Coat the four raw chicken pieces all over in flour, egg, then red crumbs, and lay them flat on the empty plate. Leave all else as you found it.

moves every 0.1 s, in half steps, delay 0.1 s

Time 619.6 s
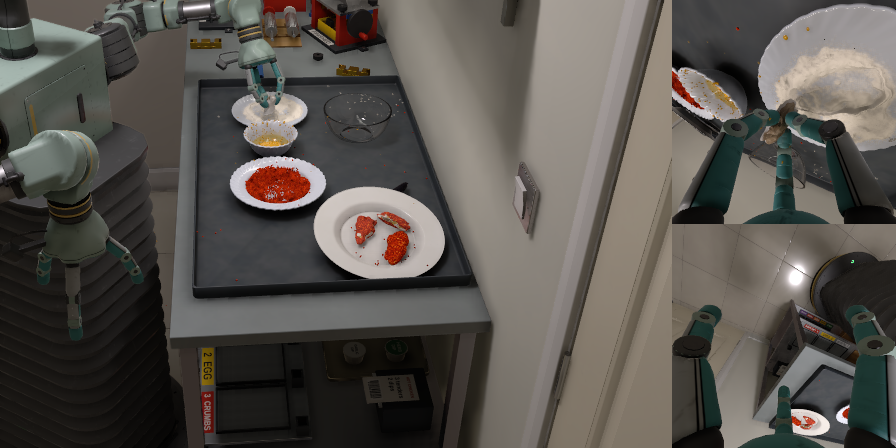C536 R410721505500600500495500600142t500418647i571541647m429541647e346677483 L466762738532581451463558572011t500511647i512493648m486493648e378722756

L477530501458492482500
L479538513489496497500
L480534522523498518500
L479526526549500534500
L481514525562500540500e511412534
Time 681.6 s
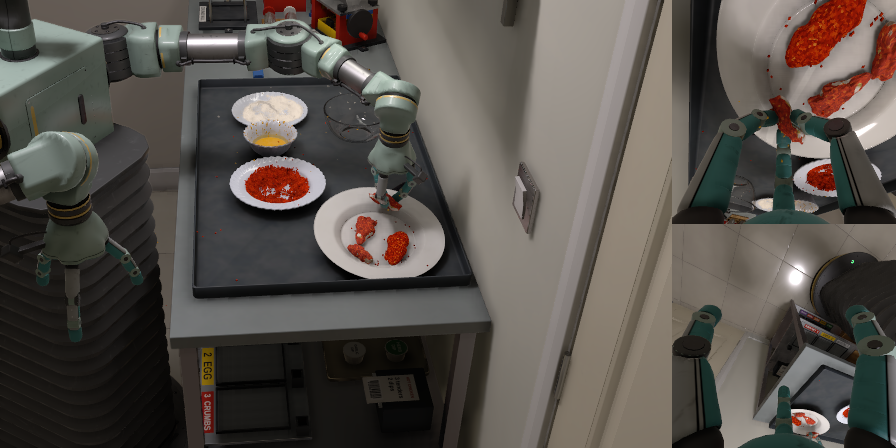C536 R410721505500600500495500600142t500418647i571541647m429541647e345677483 L533756631500599512458511410014t500516648i513491648m488492648e481692672

L399494614502472499500
L398496612502472499500
L397498613500472500500
L397498613501472497500
L397498615501470497500
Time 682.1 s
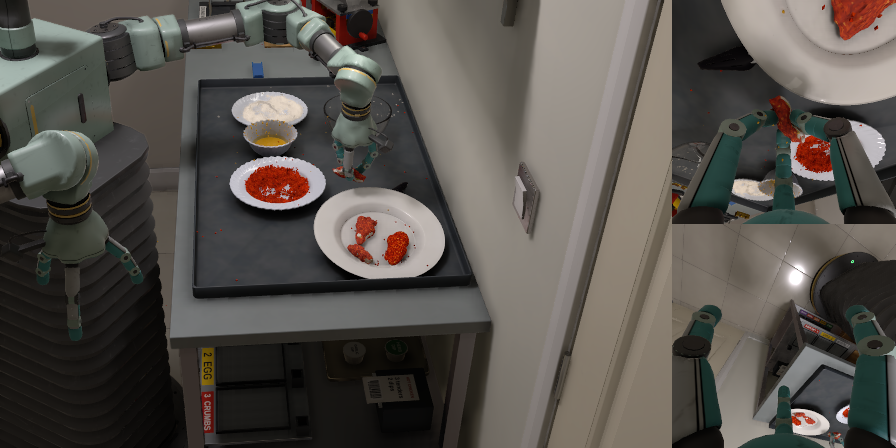C536 R410721505500600500495500600142t500418647i571541647m429541647e345677483 L514755653499599513476512404014t500516648i513491648m488492648e473691703

L397498615501470497500
L399498614502470499500
L399498614500472500500
L399498614502472499500
L398498612502472499500
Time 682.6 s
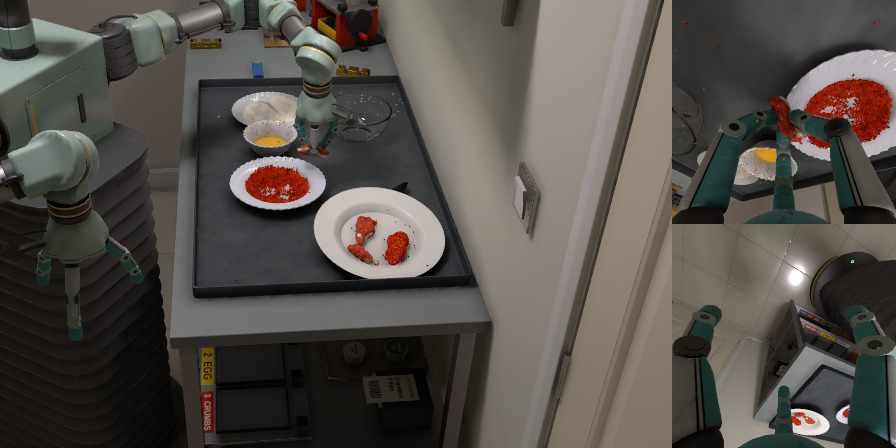C536 R410721505500600500495500600142t500418647i571541647m429541647e345677483 L494755676499599513496513401014t500516648i513491648m488492648e458693729

L398498612501472497500
L400498610501472497500
L414502594501476497500
L431508576502480499500
L456528546
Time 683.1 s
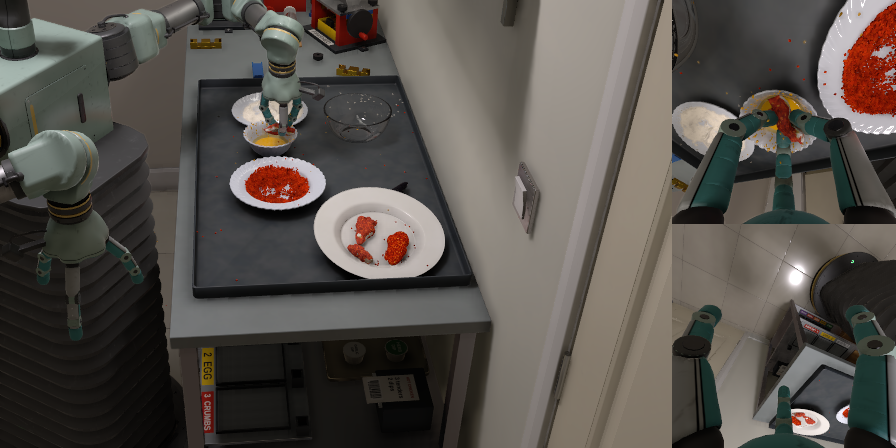C536 R410721505500600500495500600142t500418647i571541647m429541647e345677483 L474755699498599513515513402014t500516648i513491648m488492648e434699748

L479548524
L492560507
L496558501
L496546501
L496532501
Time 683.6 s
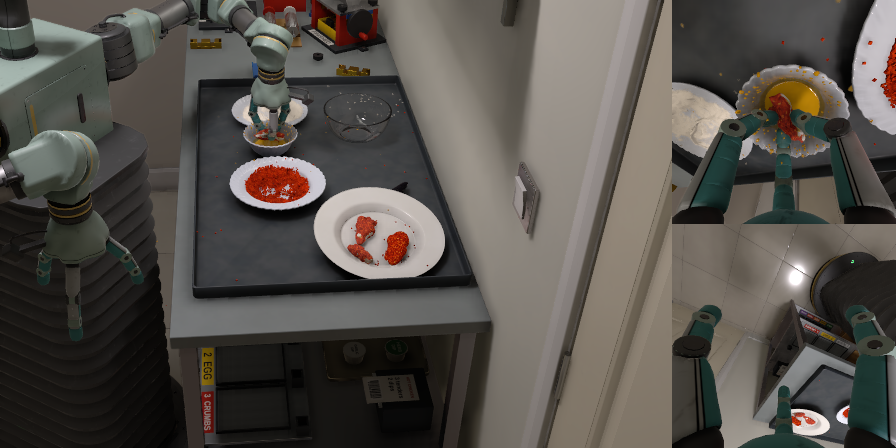C536 R411721505500600500495500600142t500418647i571541647m429541647e346677483 L469764705497599514520514403014t500516648i513491647m488492648e427700751

L496524501
L497518499
L497514499
L497510499
L498506501
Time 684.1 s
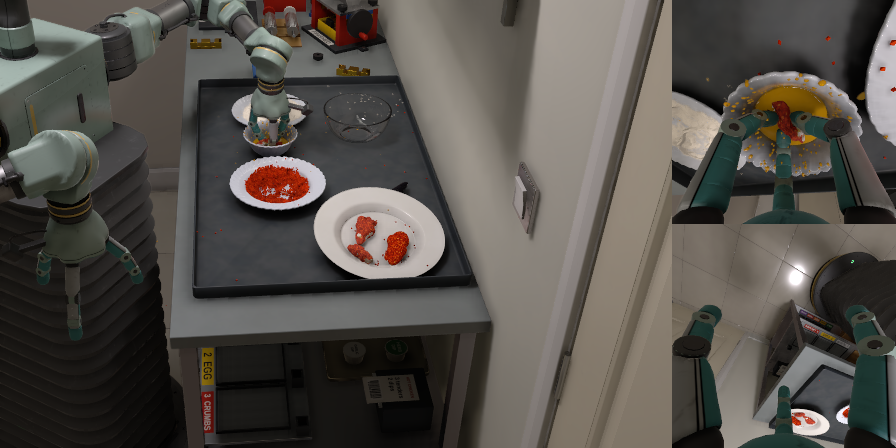C536 R410721505500600500495500600142t500418647i571541647m429541647e345677483 L469770705497599514520514403014t500516648i512491647m488492648e427701751

hold
hold
hold
hold
hold
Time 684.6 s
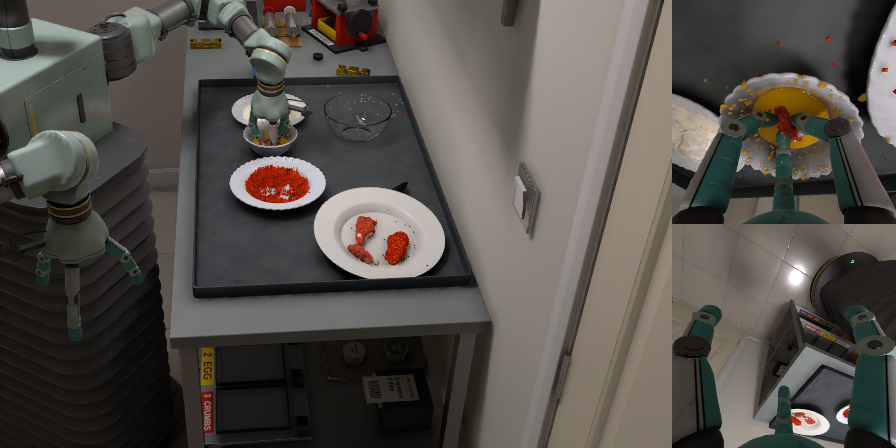C536 R410721505500600500495500600142t500418647i571541647m429541647e345677483 L469771705497599514520514403014t500516648i512491647m488492648e428701751

L498496501
L498490501
L498478501
L498464501e497504499
L497442499e498504501
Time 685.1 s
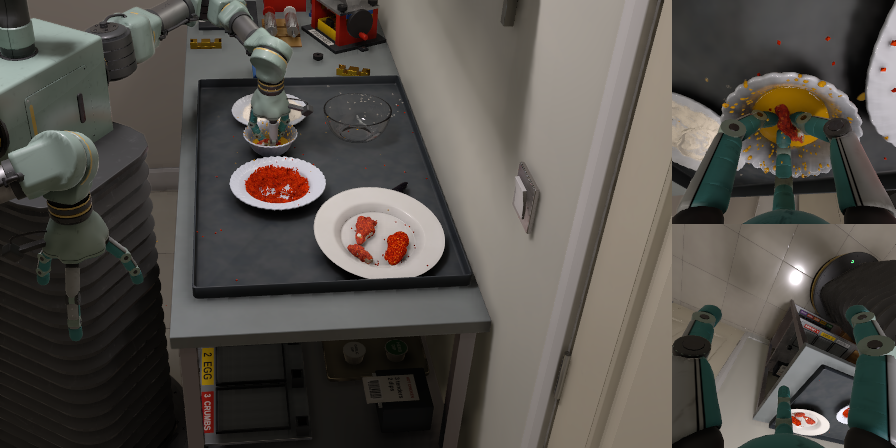C536 R410721505500600500495500600142t500418647i571541647m429541647e346677483 L469770705497599514520514403014t500516648i512491647m488492648e427701751

L499424492
L502426470
L507440441503500501500
L512462405504500501500
L518480378
